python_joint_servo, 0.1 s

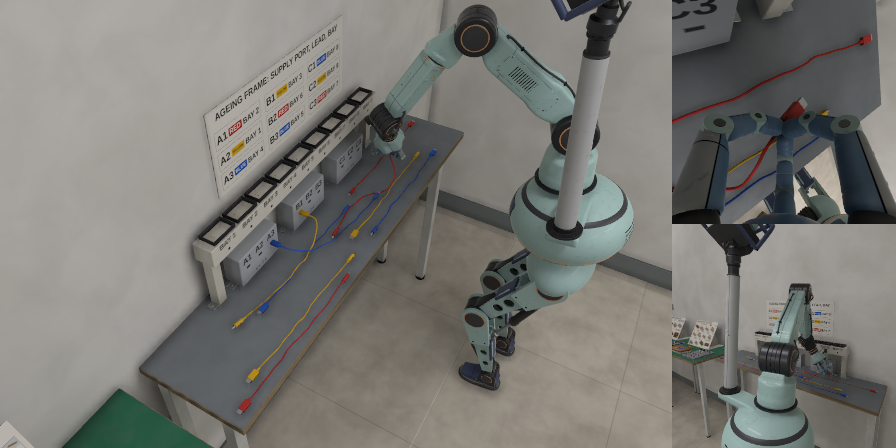R joints -17 39 104 126 -46 19, 489 19 65, 14 -53 -84, -75 -61 25, 0, tips 0 -9 132, 5 3 130, -8 6 133. Torso joints 278. Base. Camera -125 1416 1178, 37 -62 -69, -86 -51 0
arm.servo_j([-0.305, 0.677, 1.813, 2.203, -0.803, 0.323])
arm.gripper.move(0.000)
arm.move_thumb(0.000, -0.009, 0.132)
arm.move_index(0.005, 0.003, 0.130)
arm.move_middle(-0.008, 0.006, 0.133)
torso.move(0.278)
base.move(0.000, 0.000, 0.000)

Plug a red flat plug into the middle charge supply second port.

arm.servo_j([-0.419, 0.654, 1.840, 2.113, -0.784, 0.299])
arm.move_thumb(0.000, 0.002, 0.124)
arm.move_index(-0.007, -0.004, 0.120)
arm.move_middle(0.006, -0.003, 0.120)
